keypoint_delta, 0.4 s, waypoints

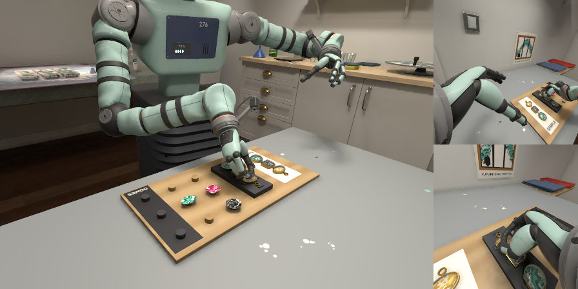R 87 284 477, 58 79 -20, -33 0 -94, 0, tips 15 33 90, 16 42 91, 6 37 56. L 278 110 706, -67 60 -43, -46 13 88, 81, tips 13 10 103, 18 -89 104, 3 -89 105. Camera 316, 1 40 91, 100 -4 0

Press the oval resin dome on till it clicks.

R500514500500501501500501501t500503498i501497498m500500500 L500500500500501500500501500
